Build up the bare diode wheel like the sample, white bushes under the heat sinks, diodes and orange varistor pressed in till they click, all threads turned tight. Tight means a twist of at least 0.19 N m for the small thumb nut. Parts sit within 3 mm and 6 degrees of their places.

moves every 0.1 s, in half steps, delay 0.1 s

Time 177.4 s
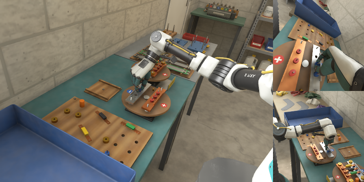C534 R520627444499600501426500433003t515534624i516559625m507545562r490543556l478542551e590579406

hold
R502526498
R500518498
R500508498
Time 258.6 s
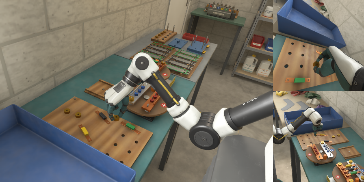C534 R498627398500600500415500447010t515529624i516563626m507545564r490542556l478541551e574612371

R547466597500574500500
R547468597500576500500
R547472599502576500500
R547476599502576500500
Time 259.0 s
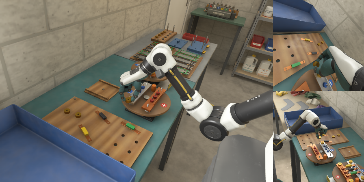C534 R508620419500600499400500498010t515529624i516563626m507545564r490542556l478541551e587613382

R547480599500576500500
R547482599500576500500
R549488596502576500500
R546494595502574500500
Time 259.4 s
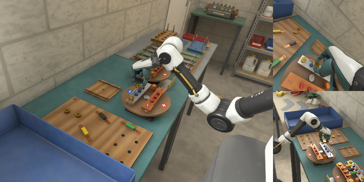C534 R518616440500600499414500550010t515529624i516563626m507545564r490542556l478541551e596611392

R543502589502570498500
R535510570500556498500
R523518544500536500500
R512518520502518500500
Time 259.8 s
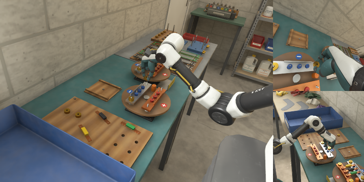C534 R527617459500600500447500585010t515529624i516563626m507545564r490542556l478541551e597608397

R505514505
R500506498t503510497i501490497m500500499r499501500l500501500
hold
hold
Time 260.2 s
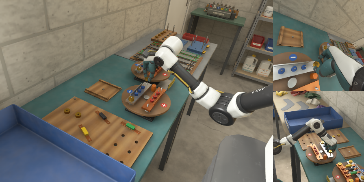C534 R529620462500600500454500589010t516529624i516563626m507545563r490542556l478542551e598608396

hold
hold
R501496496500502500500
hold
